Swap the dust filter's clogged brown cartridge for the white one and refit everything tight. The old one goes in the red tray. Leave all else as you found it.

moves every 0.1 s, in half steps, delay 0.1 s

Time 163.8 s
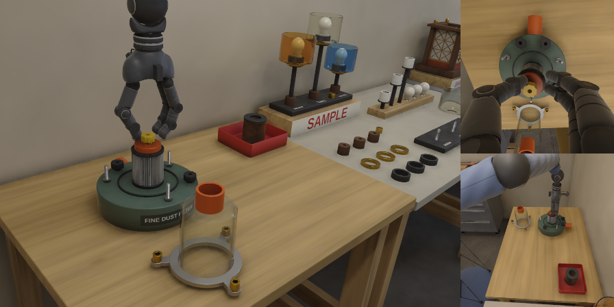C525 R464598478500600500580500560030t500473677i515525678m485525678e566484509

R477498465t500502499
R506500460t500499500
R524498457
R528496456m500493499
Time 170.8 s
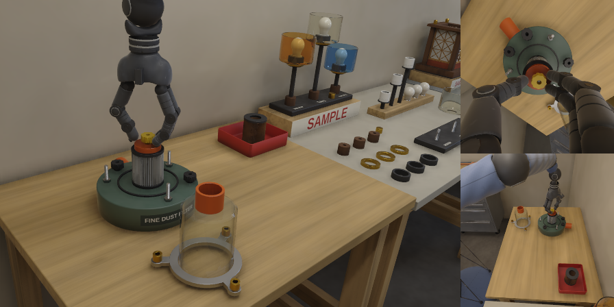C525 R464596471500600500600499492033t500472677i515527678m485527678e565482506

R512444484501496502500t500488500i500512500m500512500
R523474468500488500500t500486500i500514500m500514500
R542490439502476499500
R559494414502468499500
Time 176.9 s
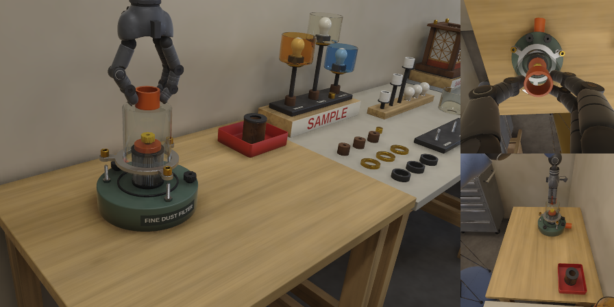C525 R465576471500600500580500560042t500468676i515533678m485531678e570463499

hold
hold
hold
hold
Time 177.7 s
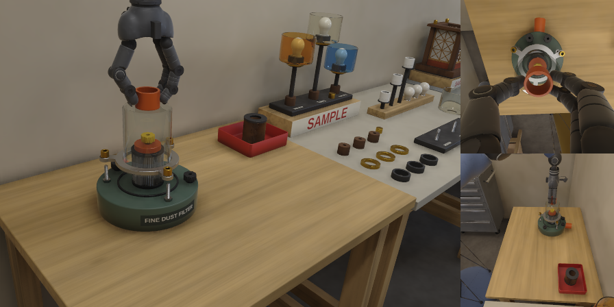C525 R465576471500600500580500560042t500468676i515533678m485531678e570463499

R502502499
R502500499
R504502499500498500500
R503504497
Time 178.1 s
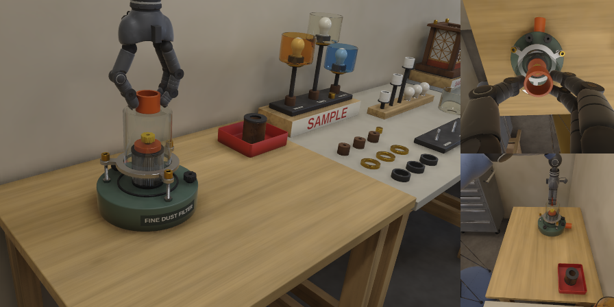C525 R465578471500600500579500561042t500468676i515533678m485531678e570464500

R501506497
R501502497
R501498497
hold
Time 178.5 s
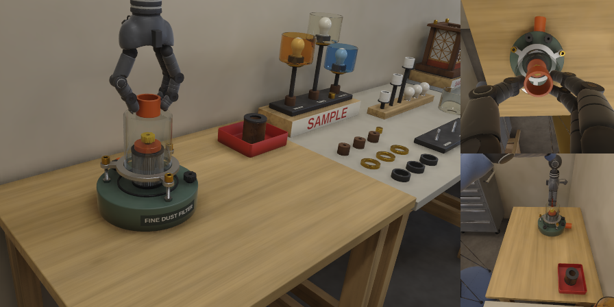C525 R465580471500600500579500561042t500468676i515533678m485531678e569465500

hold
R501496497
R501498497
R501504497
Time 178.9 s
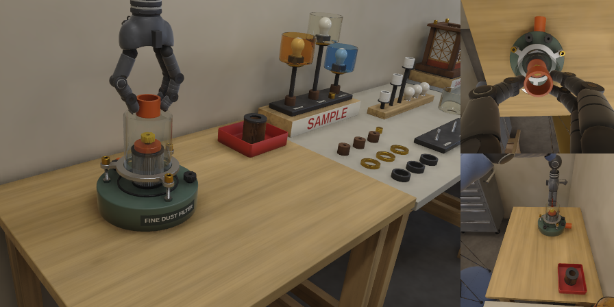C525 R465581471500600500579500561042t500468676i515533678m485531678e569465500

R501508497
R501504497
hold
hold
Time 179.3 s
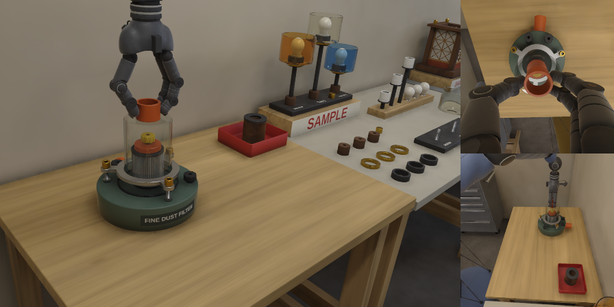C525 R465583471500600500579500561042t500468676i515533678m485531678e569467501

hold
hold
R504506501497500505500
R510518505494500508500
R511516507494500508500
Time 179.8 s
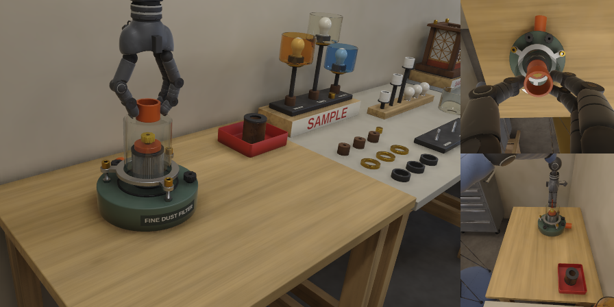C525 R466584472498600499579502561042t500467676i515533678m485531678e571468505

R507508502i500479493
hold
R501496496
R504494501
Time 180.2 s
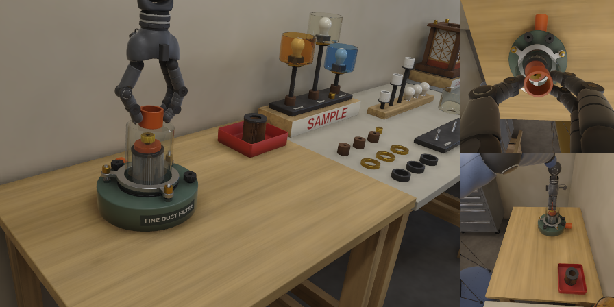C525 R467587472495600497579506561042t500467676i515532678m485531678e572469508

R507494502
R502496499501500497500
R496498493503500495500
R489500487505500494500
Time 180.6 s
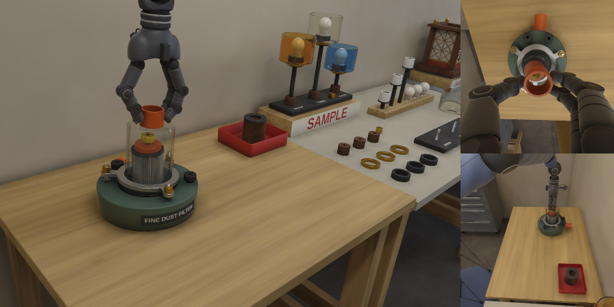C525 R467587473496600497579505561042t500467676i515532678m485531678e571470507

R489502487506500494500
hold
R501496496
hold
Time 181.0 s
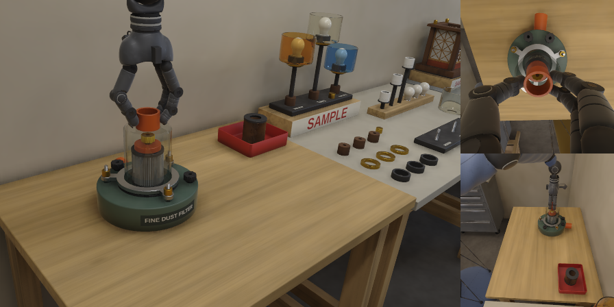C525 R465588471500600500579500561042t500467676i515532678m485530678e568470502

hold
R501498497t500518495i500485496m500487497
Rt500506499i500495499m500496499
Rt500499500i500501500m500501500
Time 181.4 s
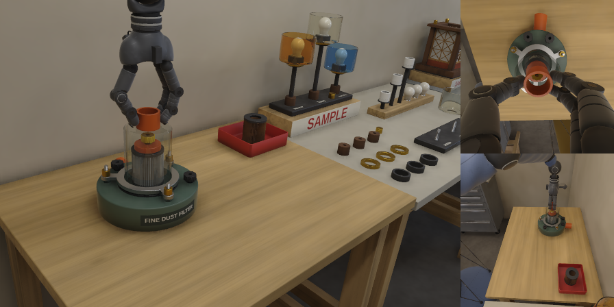C525 R465588471500600500579500561042t500467676i515532678m485531678e568470502

Rt500498500i500502500m500502500
Rt500497500i500503500m500503500
Rt500497500i500504500m500504500
Rt500494500i500506500m500509500
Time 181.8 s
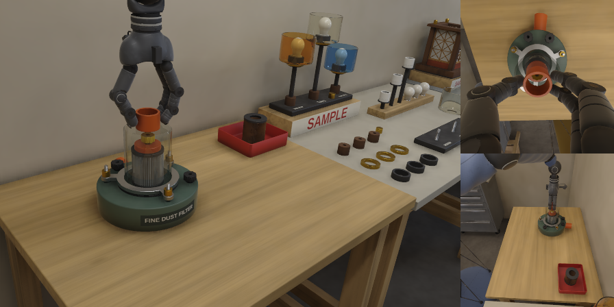C525 R465588471500600500579500561049t500463677i515536678m485534678e568470502

Rt500494500m500507500
Rt500496500
Rt500499500m500501500
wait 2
R501468497
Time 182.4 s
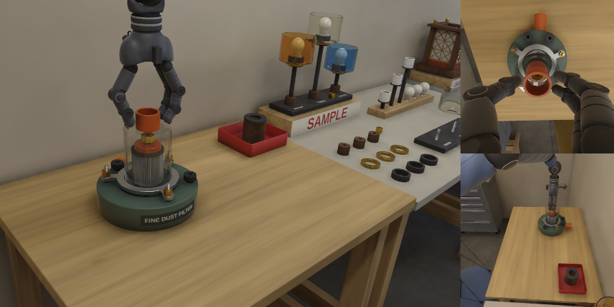C525 R465588471500600500579500561060t500458677i515540678m485540678e568470502

R499440498t500504500i500496500m500496500
R490442503500496500500t500512500i500488500m500488500
R476466512500488500500t500512500m500488500
R446486529499474498500t500503500i500498500m500498500
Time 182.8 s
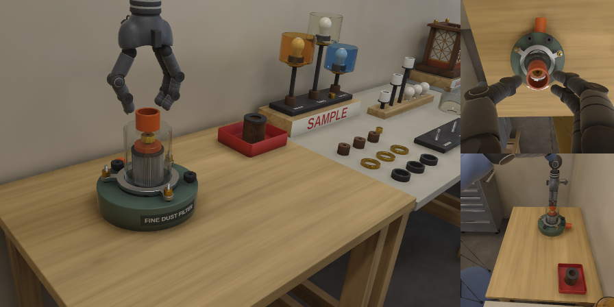C525 R464578472500600500578500563046t500465677i515533678m485534678e568465499

R420494546500464500500t500510497i500493498m500492498
R414512548501460502500t500503499i500498500m500498500e436552436
R425532542503464501500t500512497i500491498m500491498e438568442
R457568524503476501500t500499501i500500501m500500501e452578473
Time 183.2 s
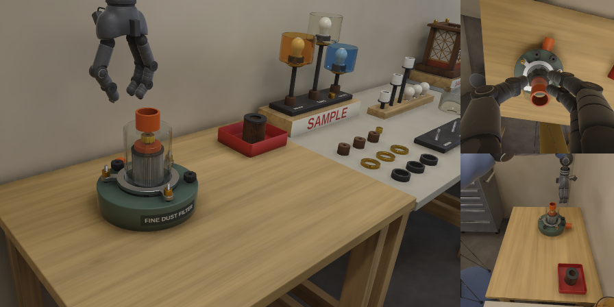C525 R447580482500600499558500581032t500473675i515528677m485527677e557474485

R487596506t500504500i500497500m500496500e470586511
R506614498501498502500t500495502i500502501m500502501e482586531
R508614493501498502500i500501501
R507588489
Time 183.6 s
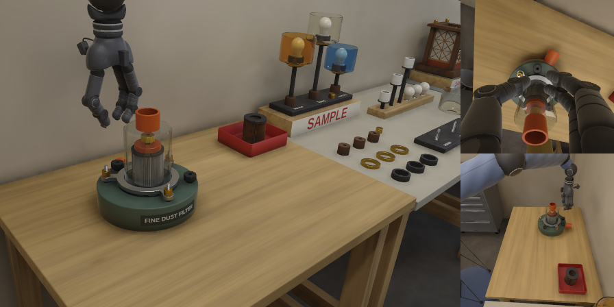C525 R444601484501600499552500585029t500474676i515526677m485525678e553489490

R505558490
R505526494
hold
hold
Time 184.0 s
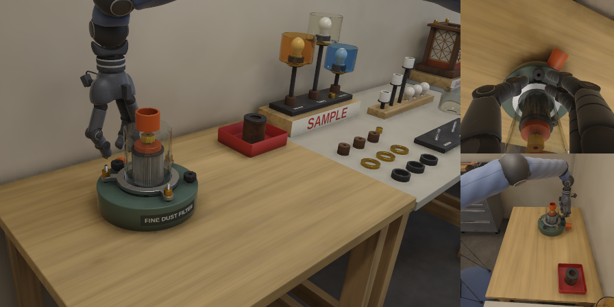C525 R444613483500600500551500586032t500472676i515527678m485526678e552494491

hold
R503522497e490540503
R503544497e490558509
R503550497
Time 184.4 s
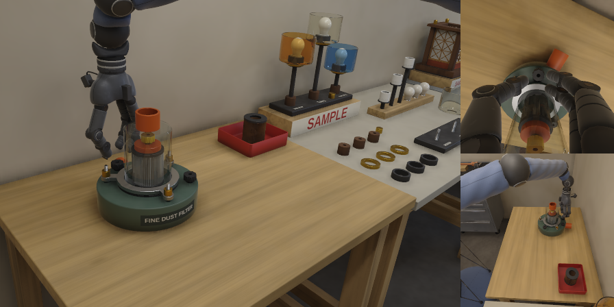C525 R445616483500600500552500586032t500472677i515527678m485526678e551499493

R503536497
R503518495
hold
hold
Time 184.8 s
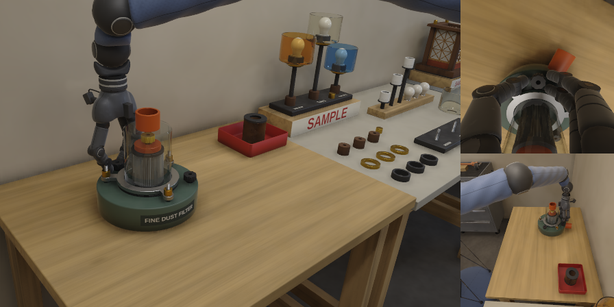C525 R445623483500600500552500586032t500472677i515527678m485526678e551502493

Rt500504500i500496500m500497500
Rt500505500i500495500m500496500
Rt500505500i500495500m500496500
Rt500505500i500495500m500496500
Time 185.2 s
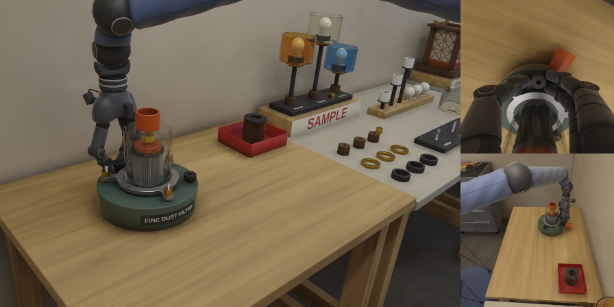C525 R445623483500600500552500586026t500475676i515524678m485524678e551502493

Rt500504500i500496500m500496500
Rt500502499i500498499m500499500
Rt500507497i500494497m500496498
Rt500512495i500490496m500492497
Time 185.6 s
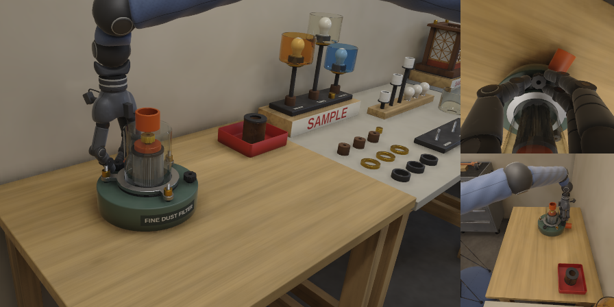C525 R445623483500600500552500586021t500478677i515522678m485521678e551502493

Rt500513495i500489496m500491497
Rt500513495i500488496
hold
Rt500508498i500491498m500496499
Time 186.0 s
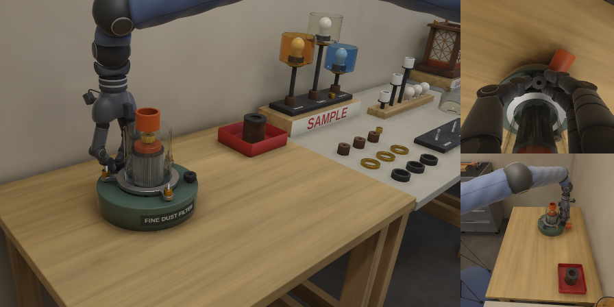C525 R445623483500600500552500586018t500480676i515521678m485519677e551502493

hold
R501494497
R501480497
R501462496500498500500
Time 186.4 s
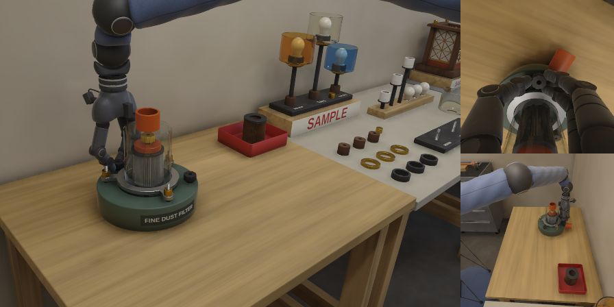C525 R445622483500600500552500586019t500479676i515521678m485520677e551501493

R497434490500490500500
R491416480500478500500
R485422465500460500500
R484442455500444500500
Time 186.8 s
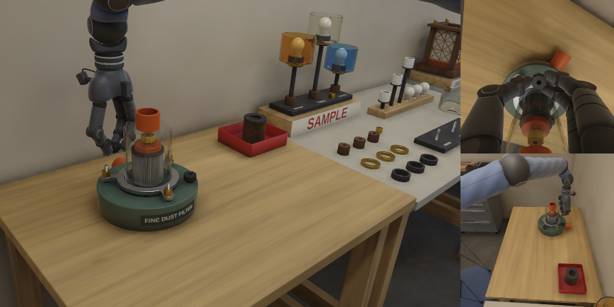C525 R443607479500600500536500593019t500479676i515521678m485520677e551491488

R495466449500438500500t500509496m500495498
R505486450500442500500t500511496i500490496m500494498
R513494460500454500500t500512495i500488496m500493498
R513498475500470500500t500512495m500492497
